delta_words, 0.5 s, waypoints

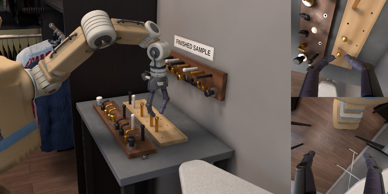R -361 318 514, 0 100 0, 59 0 81, 126, tips 0 -74 146, 0 74 147. L 51 463 1033, 0 100 0, 72 0 69, 25, tips 0 21 146, 0 -20 147. Base. Camera 1423, 0 36 93, 100 -1 0

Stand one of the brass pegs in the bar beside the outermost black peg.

R right 0 L down 33 open 1t500500500i500500501 B500500500
